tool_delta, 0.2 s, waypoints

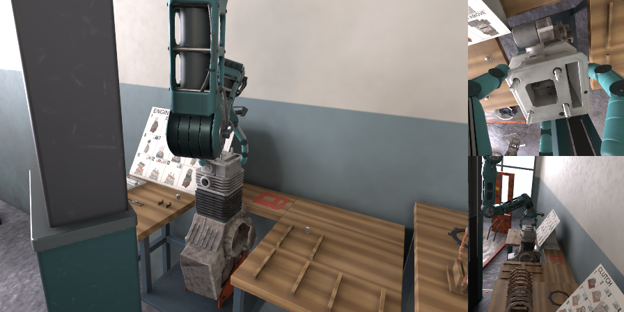R -30 271 804, 0 100 0, 27 0 -96, 113, tips 0 -65 153, 59 34 152, -53 30 153. Base. Camera 485, 1 32 95, 100 -4 0

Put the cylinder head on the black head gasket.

R500501499500500500485t500539495i469468496m537463488
